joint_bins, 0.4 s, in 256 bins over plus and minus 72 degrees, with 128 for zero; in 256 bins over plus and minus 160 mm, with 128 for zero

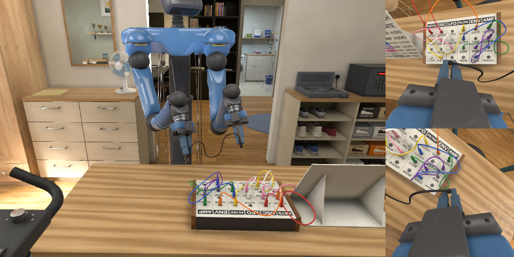R joints -31 28 104 -5 -100 -17, 589 64 1019, 49 19 -85, 65 -73 22, 10. L joints 7 16 130 -4 -111 -24, 546 288 1048, 55 14 -82, -17 -95 -28, 10. Torso joints 667. Base. Camera 1525 82 1469, -94 0 -35, 0 100 1

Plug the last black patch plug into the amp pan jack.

124 133 97 133 151 158 1 134 129 127 133 126 136 0 128 128 128 128
